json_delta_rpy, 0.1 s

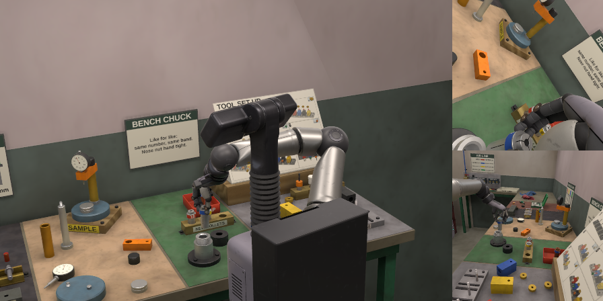R 398 -35 147, 0 0 -100, 100 5 0, 19, tips 13 22 104, 20 53 105, 6 55 106, -8 35 48. Base. Camera -962 700 867, 81 -48 -34, -53 -85 -4

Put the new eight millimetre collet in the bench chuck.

{"arm": {"position": {"x": -2.8, "y": 2.3, "z": -3.2}, "rotation": {"roll": 0.0, "pitch": -0.1, "yaw": 0.4}, "grip": 0.05, "thumb": {"thumb_x": -1.0, "thumb_y": 0.0, "thumb_z": 0.2}}}
